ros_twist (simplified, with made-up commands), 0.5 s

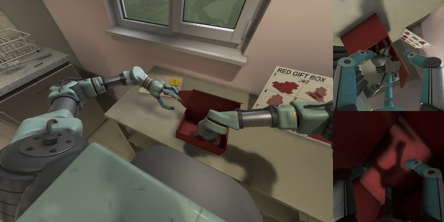R 448 5 27, 31 9 -95, -91 -27 -33, 84, tips 0 -51 147, 43 25 147, -43 25 146. L 487 183 150, 10 -92 -38, 99 11 0, 75, tips 0 46 146, 39 -23 147, -40 -23 147. Base. Head 27 52. Camera 93 37 595, 55 29 -79, 46 -89 0

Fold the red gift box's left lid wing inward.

right_twist: {linear: {x: 0.001, y: 0.001, z: -0.008}, angular: {x: 0.00, y: 0.00, z: 0.00}}
right_gripper: {position: 0.086}
right_thumb: {thumb_x: 0.000, thumb_y: 0.000, thumb_z: 0.000}
right_index: {index_x: 0.000, index_y: 0.002, index_z: 0.001}
right_middle: {middle_x: -0.002, middle_y: 0.003, middle_z: 0.002}
left_twist: {linear: {x: -0.001, y: 0.000, z: 0.001}, angular: {x: 0.00, y: 0.00, z: 0.00}}
left_gripper: {position: 0.075}
left_thumb: {thumb_x: 0.000, thumb_y: 0.000, thumb_z: 0.000}
left_index: {index_x: 0.000, index_y: 0.000, index_z: 0.000}
left_middle: {middle_x: 0.000, middle_y: 0.000, middle_z: 0.000}
cmd_vel: {linear: {x: 0.000, y: 0.000}, angular: {z: 0.000}}
head: {pan: 0.00, tilt: 0.00}
